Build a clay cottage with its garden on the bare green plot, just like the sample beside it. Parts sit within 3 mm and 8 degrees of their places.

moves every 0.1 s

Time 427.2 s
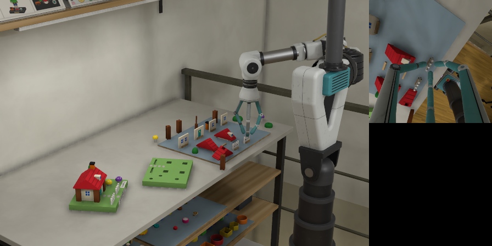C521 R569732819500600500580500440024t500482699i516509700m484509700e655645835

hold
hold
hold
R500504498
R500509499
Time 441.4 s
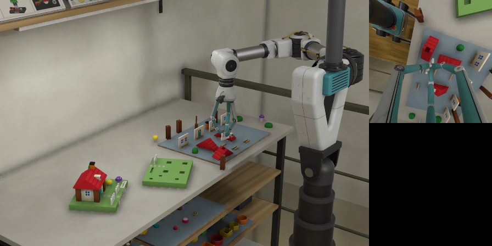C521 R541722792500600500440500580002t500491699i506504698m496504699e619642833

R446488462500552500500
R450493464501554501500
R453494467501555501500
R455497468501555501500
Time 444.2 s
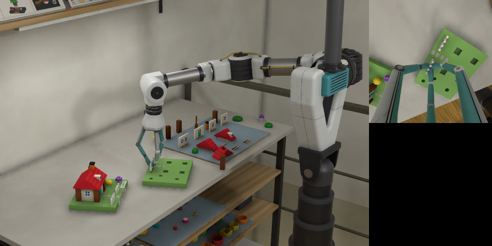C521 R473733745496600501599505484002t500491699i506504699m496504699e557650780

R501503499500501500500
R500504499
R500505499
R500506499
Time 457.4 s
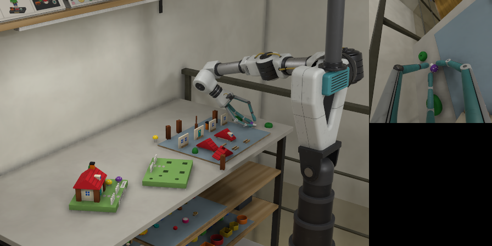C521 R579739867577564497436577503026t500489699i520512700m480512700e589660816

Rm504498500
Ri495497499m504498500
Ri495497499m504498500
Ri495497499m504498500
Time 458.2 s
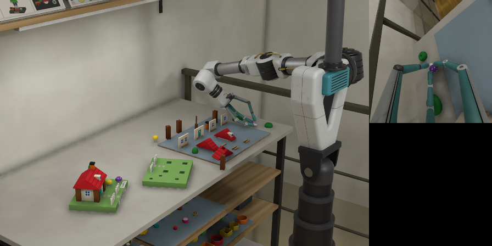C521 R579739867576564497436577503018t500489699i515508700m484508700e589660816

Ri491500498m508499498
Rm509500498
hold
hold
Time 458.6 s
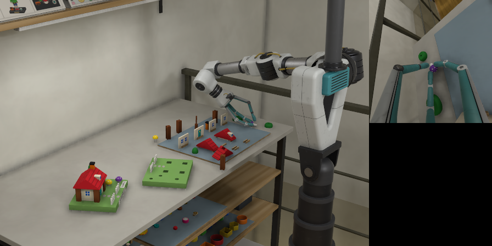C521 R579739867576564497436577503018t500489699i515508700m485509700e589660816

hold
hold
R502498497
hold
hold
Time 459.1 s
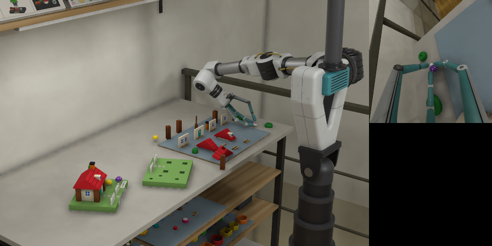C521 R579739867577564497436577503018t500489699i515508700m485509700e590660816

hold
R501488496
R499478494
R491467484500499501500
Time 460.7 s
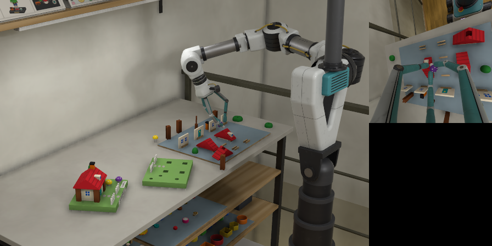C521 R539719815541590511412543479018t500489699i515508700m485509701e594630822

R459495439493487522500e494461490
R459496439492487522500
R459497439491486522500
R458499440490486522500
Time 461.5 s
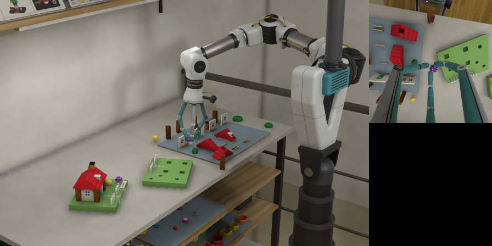C521 R508719773493600496415492448018t500489699i515508700m485509701e588622817

R456503441489489516500
R456506442490490514500
R456507442491491512500
R457511441492493510500
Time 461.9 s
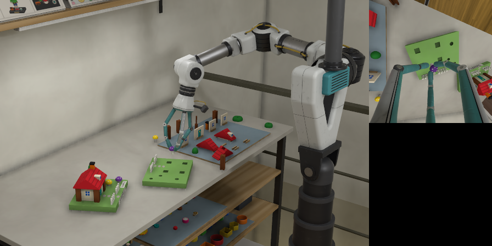C521 R494721755479596484424474441018t500489699i515508700m485509701e580630812

R458514443493494509500
R463518450495496507500
R469520458
R479521471499499503500
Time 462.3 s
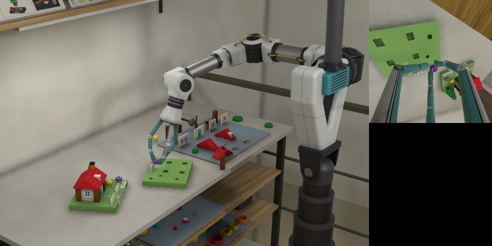C521 R478726735472593475431462438018t500489699i515508700m485509701e570639802

R487520482
R494514492
hold
R500501498
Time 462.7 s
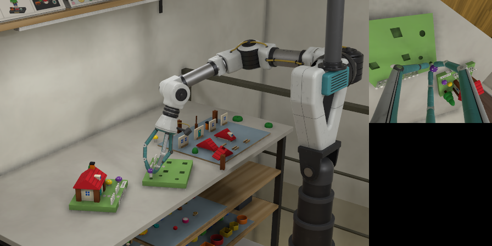C521 R474732730471592474432461438018t500489699i515508700m485509701e567643798

hold
hold
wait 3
R500500500
R499500500
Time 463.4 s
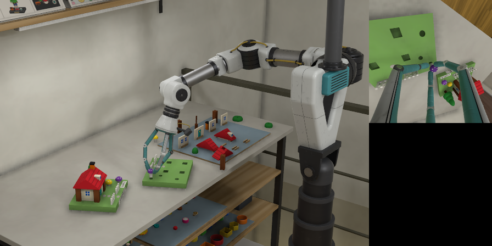C521 R475732730471592474432461438018t500489699i515508700m485509701e567643798

hold
R500500499
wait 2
R500500499500500499500
R500500498500500498500
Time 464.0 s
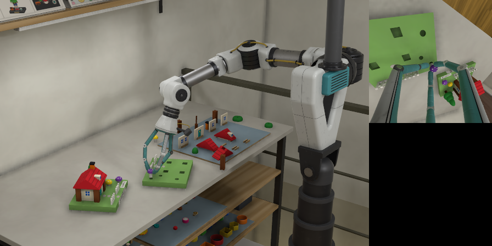C521 R474732731471592474432461438018t500489699i515508700m485509701e567643798

R500501497500500497500
hold
R500501497
R500502499
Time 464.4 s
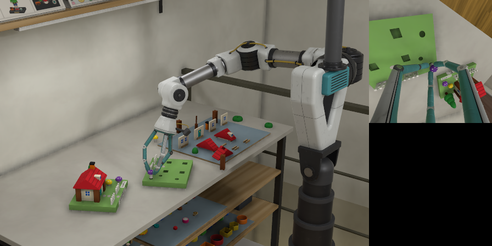C521 R475733730473593474431463438018t500489699i515508700m485509701e566644797

R501502499
R500503499
R500503499
R500504499
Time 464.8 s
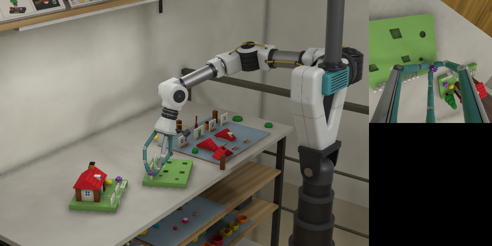C521 R475734730473593474431463438018t500489699i515508700m485509700e566644796

R501505499
R501506499
R500506499
R500504499
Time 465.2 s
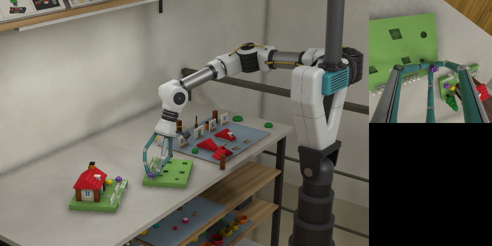C521 R475736730473593474431463438018t500489699i515508700m485509701e566646796

R500502498
R500499499
hold
hold
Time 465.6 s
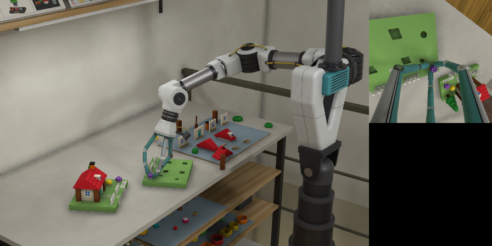C521 R475736730473593474431463438018t500489699i515509700m485510701e566646796

R500500498
hold
hold
Ri503502500m496502500
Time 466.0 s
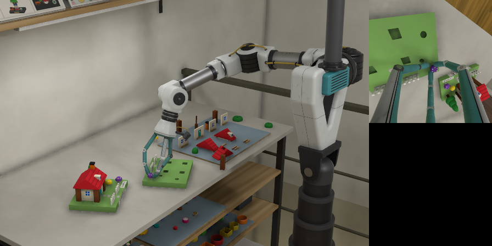C521 R474736730473593474431463438018t500489699i515508700m485510700e566646796

Ri503501499m497502499
Ri503501499
Ri504502500m496502500
Ri505503501
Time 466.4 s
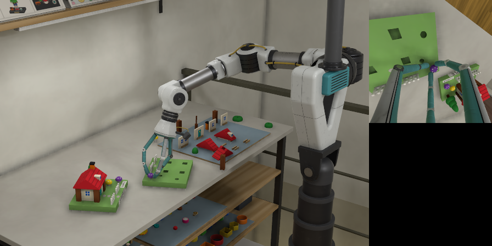C521 R475736730473593474431463438023t500489699i518510700m481512700e566646796

Rt500500501
hold
Rt500501501i501501500
hold
Rt500499500
Rt500498499
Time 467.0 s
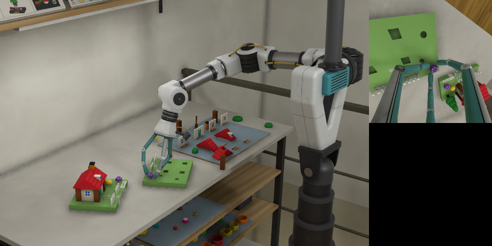C521 R474736730473593474431463438027t500490700i523513700m479513700e566646796

hold
Rt500498499
Rt500499500
Rt500500501
Rt500501501
Rt500501501
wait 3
R502493501t500499500
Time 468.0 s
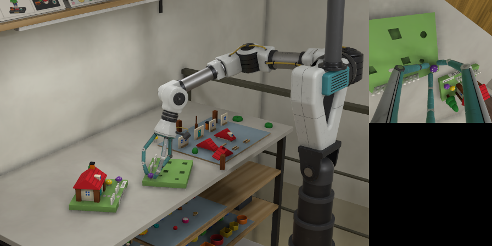C521 R475736730473593474431463438027t500490700i523513700m479513700e566646796

R503486502t500498499
R504481503
R504482502t500500499m499500500
R503488501t500501500
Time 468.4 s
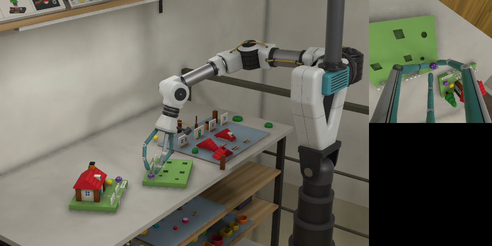C521 R476732731473593474431463438029t500488699i523513700m479513700e567643798

Ri500501499m498501499
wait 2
Ri501500500
hold
R500495498
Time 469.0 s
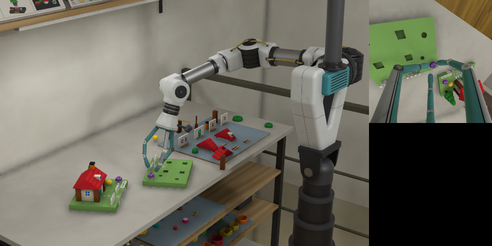C521 R476730732473593474431463438030t500489699i523513699m477514699e568642798

R500487499
R500480499
R501478499
R501483499
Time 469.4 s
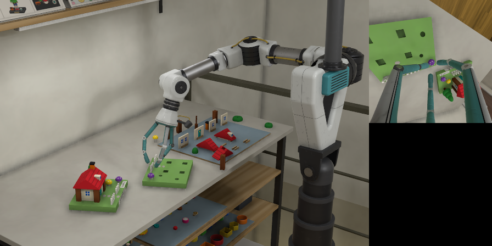C521 R476725732473593474431463438030t500489699i523513700m477514699e568639799

R501490499
R500495499
hold
hold
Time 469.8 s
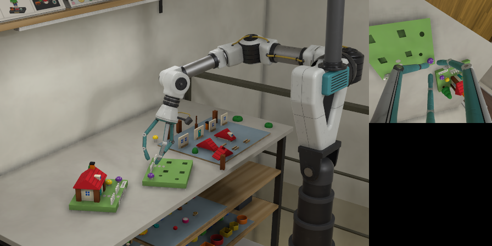C521 R476723732473593474431463438030t500489699i523513700m477514699e568638799

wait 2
R500494498e500497499
R500485498501500500500e501491498
R500475498e503485498
R501470498e503482498
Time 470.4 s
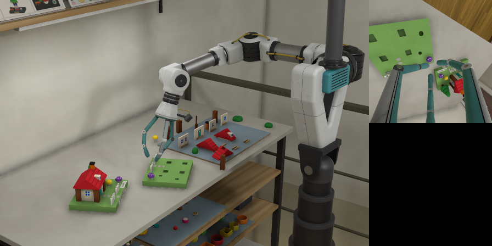C521 R476719732473593475431463438030t500489699i523513700m477514699e568635799

R501473499e503483498
R500476499e503484498
R500479499e503485498
R500484499e503488498
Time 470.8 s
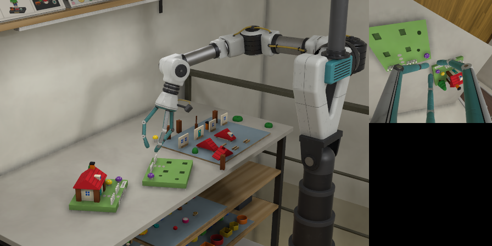C521 R476710732473593475431463438030t500489699i523513700m477514699e569628798

hold
hold
hold
hold
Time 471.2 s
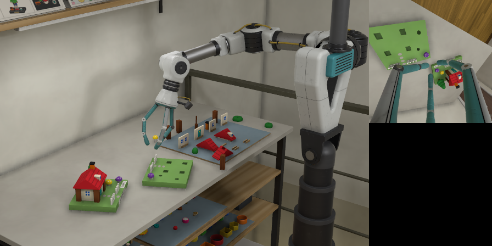C521 R476708732473593475431463438030t500489699i523513700m477514699e570627798

hold
hold
hold
B507497500
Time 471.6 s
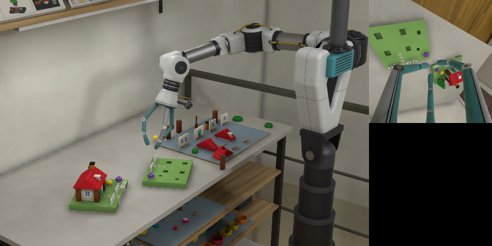C521 R476708732473593475431463438030t500489699i523513700m477514699e570627798

B520490500
B533483500
B541479500
B541479500
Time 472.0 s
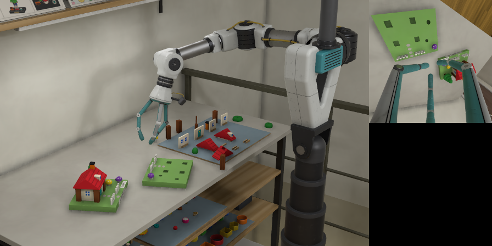C521 R470708746473593475431463438030t500489699i523513700m477514699e565627810

B532484500
B517492500
hold
hold
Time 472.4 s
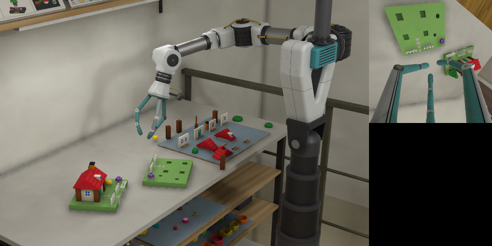C521 R468708753473593474431463438030t500489699i523513700m477514699e561626819

hold
hold
hold
hold
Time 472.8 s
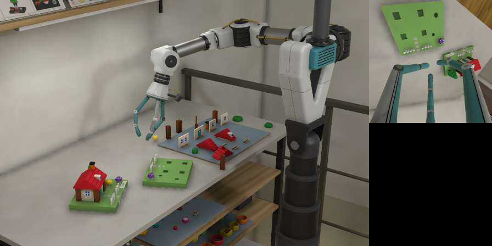C521 R467708752473593475431463438030t500489699i523513700m477514699e561627818

hold
hold
hold
hold
R501494504t500488500i496498500m504498500
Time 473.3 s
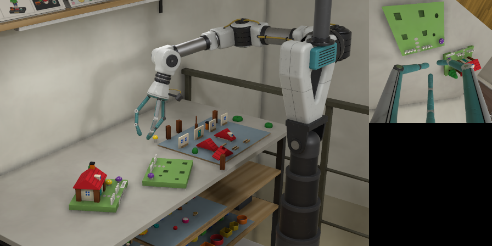C521 R468708753473593475431463438030t500489699i523513700m477514699e561626819

R501489513
R501487529501500499500i497498500
R502490543502499498500
R502495556504498496500
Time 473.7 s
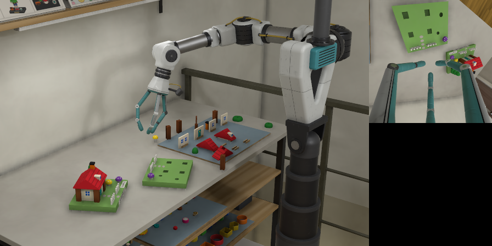C521 R468705761474593476431464437032t500477699i519511699m481512699e564625822

R503500564506497494500
R503503568508497492500
R503506568509497491500
R502509568509497491500
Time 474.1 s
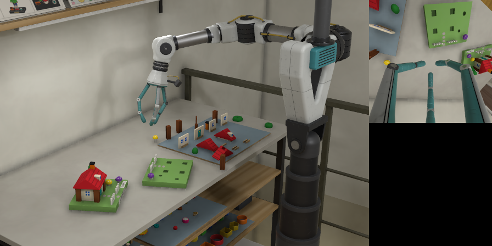C521 R469706784482597482431475432032t500477699i520511699m481512699e566624825

R502513567510497491500
R502520564510496491500
R502527561510496491500
R502536555509497493500
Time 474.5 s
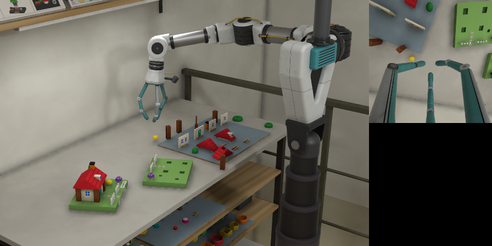C521 R471712808494599492432489428032t500477699i520511699m481512699e564627821

R501541547508498494500
R502545534506498496500
R501543522505499497500
R501536511
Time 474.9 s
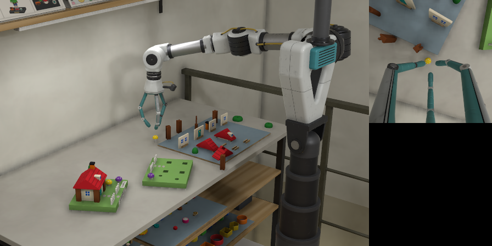C521 R471727822500600498433499426032t500477699i519511699m481512699e559635814

R501527504
R501515501
hold
hold
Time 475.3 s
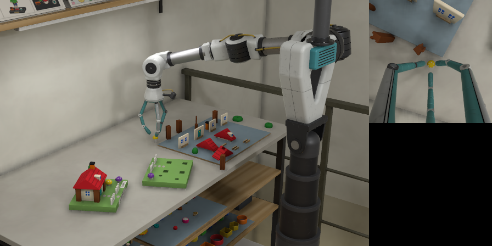C521 R471734824500600500433500426032t500477699i519511699m481512699e558640811

R501499498
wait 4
R501498498
hold
hold
hold
R502503498
R503507497
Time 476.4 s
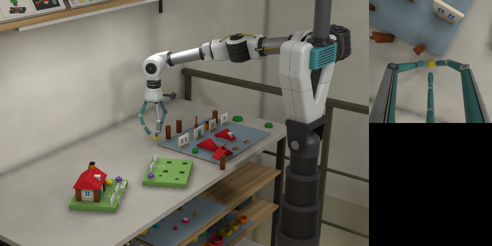C521 R471734823500600500433500426032t500477699i519511699m481512699e558640811

R503511497
R502510498
R501506498
hold
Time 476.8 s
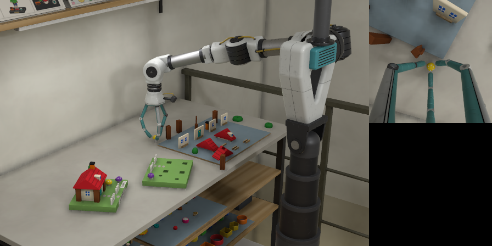C521 R472738823500600500433500426032t500477699i519511699m481512699e558642810

hold
R501499499
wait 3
Rt500504500i496498500m503498500
hold
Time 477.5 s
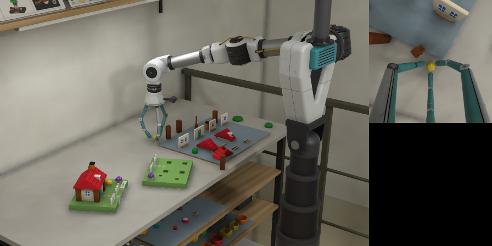C521 R472739823500600500433500426031t500478699i519511700m481511699e558642810

Ri496498500m503498500
Rt500504500i496497500m503498500
Ri496497500m503498500
Rt500504500i496498500m503498500
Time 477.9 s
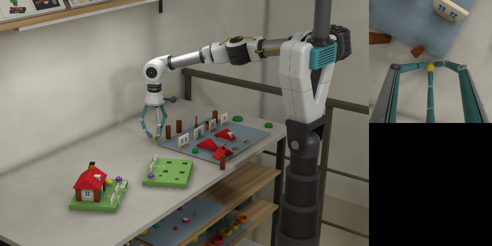C521 R472739823500600500433500426021t500483699i514508700m485509699e558642810

Rt500501500i498499499m501499500
Rt500504499i493496497m506496498
R501493497t500505498m507496497
R501484495t500506498i493495497m508496497
